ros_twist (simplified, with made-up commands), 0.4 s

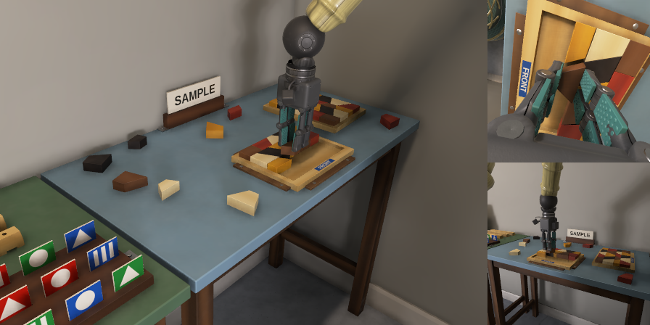R 606 -348 70, 0 0 -100, 92 -39 0, 27. Camera 440 600 530, 25 -84 -48, -95 -31 4

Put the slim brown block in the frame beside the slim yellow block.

twist: {linear: {x: -0.002, y: -0.001, z: -0.017}, angular: {x: 0.00, y: 0.00, z: 0.00}}
gripper: {position: 0.019}
